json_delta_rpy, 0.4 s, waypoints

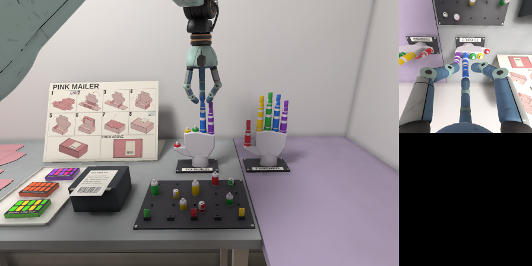R 598 82 240, 0 0 -100, 0 100 0, 28, tips 0 -22 146, 18 10 146, -20 11 146. Base. Camera -16 -276 400, 80 48 -36, 51 -86 -3

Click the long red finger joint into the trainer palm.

{"arm": {"position": {"x": 0.0, "y": 0.0, "z": 9.1}, "grip": 0.21, "thumb": {"thumb_x": 0.0, "thumb_y": -1.1, "thumb_z": 0.1}, "index": {"index_x": 1.4, "index_y": 0.8, "index_z": 0.1}, "middle": {"middle_x": -1.2, "middle_y": 0.7, "middle_z": 0.0}}, "base": {"forward": -0.2, "left": 0.0, "turn_left": 0.0}}
